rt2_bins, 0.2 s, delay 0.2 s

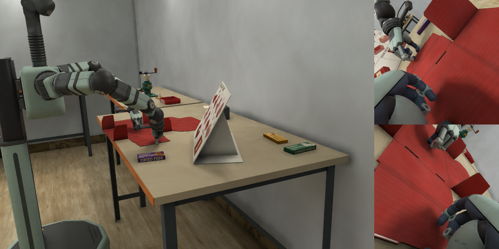R 498 -266 2, 7 15 -99, 40 90 16, 22, tips 12 15 91, 14 61 91, 5 37 63, -9 34 56. L 482 -14 4, 1 -17 -99, -1 99 -17, 20, tips 14 -16 91, 14 -61 91, 5 -36 63, -8 -34 56. Base. Camera -32 -1717 470, 42 87 -25, 90 -44 -5

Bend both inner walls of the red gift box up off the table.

0 128 130 129 128 128 128 230 129 129 127 128 128 128 128 128 128 128 128 128 128 128 128 128 128 128 192 128 128 128 128 128 128 128 128 128 128 128 128 128 128 128
